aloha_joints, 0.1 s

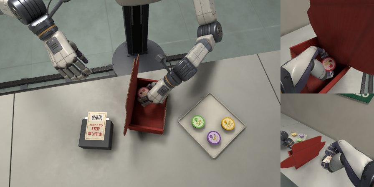R joints 90 73 -62 113 94 -67 39, 521 -257 305, 6 39 -92, 98 17 14, 32, tips 15 23 124, 21 71 125, 4 70 125, -13 71 121, -27 73 109. L joints 46 14 -43 88 63 -71 19, 550 -68 45, -33 -42 -85, -79 62 0, 45, tips 15 -16 124, 24 -76 125, 6 -76 125, -10 -42 56, -22 -42 51. Torso joints 660. Base. Camera 873 -140 883, -36 6 -93, 18 98 -1
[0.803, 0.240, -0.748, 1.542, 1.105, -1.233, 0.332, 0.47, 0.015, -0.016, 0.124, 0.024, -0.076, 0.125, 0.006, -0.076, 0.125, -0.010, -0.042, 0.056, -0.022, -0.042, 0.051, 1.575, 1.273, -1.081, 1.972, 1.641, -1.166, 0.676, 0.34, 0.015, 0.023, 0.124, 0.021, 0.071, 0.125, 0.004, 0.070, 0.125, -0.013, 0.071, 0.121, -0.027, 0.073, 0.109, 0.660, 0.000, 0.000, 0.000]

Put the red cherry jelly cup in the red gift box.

[0.777, 0.240, -0.756, 1.526, 1.096, -1.203, 0.306, 0.32, 0.016, -0.023, 0.123, 0.023, -0.072, 0.125, 0.006, -0.072, 0.124, -0.010, -0.042, 0.056, -0.021, -0.041, 0.051, 1.575, 1.273, -1.081, 1.972, 1.641, -1.165, 0.676, 0.34, 0.015, 0.023, 0.124, 0.022, 0.071, 0.126, 0.004, 0.071, 0.126, -0.013, 0.071, 0.121, -0.027, 0.073, 0.109, 0.660, 0.000, 0.000, 0.000]
